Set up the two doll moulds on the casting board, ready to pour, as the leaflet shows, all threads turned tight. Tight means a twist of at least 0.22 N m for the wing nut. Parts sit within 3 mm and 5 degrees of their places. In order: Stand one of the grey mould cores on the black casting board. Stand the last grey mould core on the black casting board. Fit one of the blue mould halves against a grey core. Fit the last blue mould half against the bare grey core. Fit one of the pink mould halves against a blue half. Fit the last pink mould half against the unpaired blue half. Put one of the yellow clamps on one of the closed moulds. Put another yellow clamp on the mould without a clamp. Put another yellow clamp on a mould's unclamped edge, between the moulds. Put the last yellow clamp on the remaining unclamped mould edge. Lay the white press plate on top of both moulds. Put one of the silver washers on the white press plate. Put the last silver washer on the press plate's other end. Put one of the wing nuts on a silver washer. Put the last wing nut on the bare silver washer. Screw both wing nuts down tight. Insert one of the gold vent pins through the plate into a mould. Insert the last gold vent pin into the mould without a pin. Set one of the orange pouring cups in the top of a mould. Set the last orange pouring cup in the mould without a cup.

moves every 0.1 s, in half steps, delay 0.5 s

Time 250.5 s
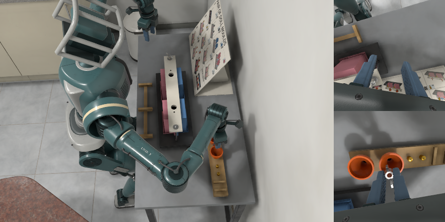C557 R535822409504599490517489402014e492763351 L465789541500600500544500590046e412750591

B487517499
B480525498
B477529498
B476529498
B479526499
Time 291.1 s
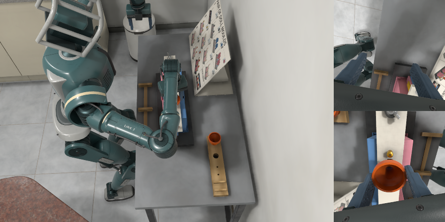C557 R492799452500600499405500469055e483755378 L454789556500600500600500501080e400751604

hold
R500502500500498500500
hold
R500500500500500500513
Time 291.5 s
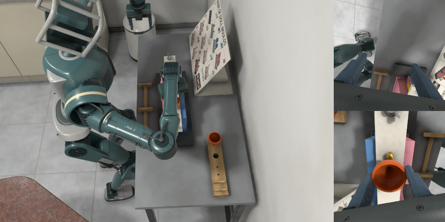C557 R492803452500600499405500470055e483757378 L454789556500600500600500501080e400751604

hold
R500498500
hold
R500490500
R500480500
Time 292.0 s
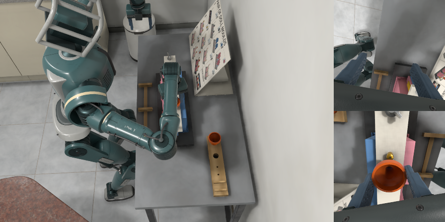C557 R492803452500600499405500469055e483757378 L454789556500600500600500501080e400751604

R507460495
R517434488
R543436473500502500500
R572464453
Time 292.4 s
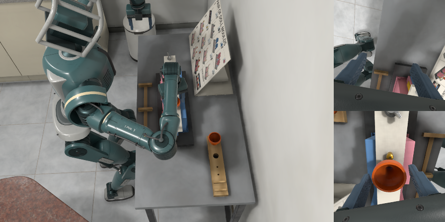C557 R492803452500600499405500469068e483757378 L454789556500600500600500501080e400751604

R591504440e483500473
R594538437500502500500
R586562444
R578580450
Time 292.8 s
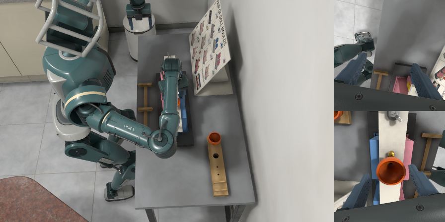C557 R494795451500600499405500469068e483753378 L454789556500600500600500501080e400751604

R572588453
R567594457
R562596460
R555592465498502499500
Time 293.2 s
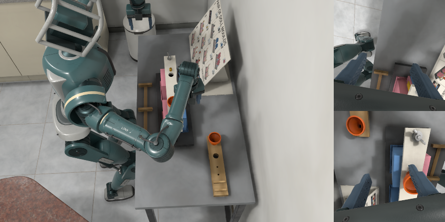C557 R511793440500600499404500470068e480753373 L454789556500600500600500501080e400750604

R544578472
R530554483
R515530492501500498500
R505512497
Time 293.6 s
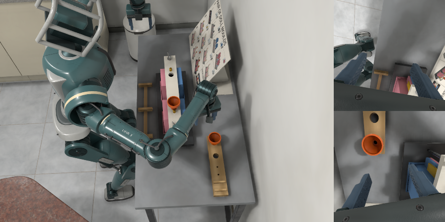C557 R526810430500600499404499471068e479760371 L454789556500600500600500501080e400750604

hold
hold
hold
hold
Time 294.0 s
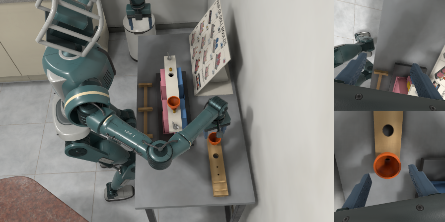C557 R535826423500600498404499471068e480766373 L454789556500600500600500501080e400750604

R500514500
R500528500
R500536500
R500534503
R499522502
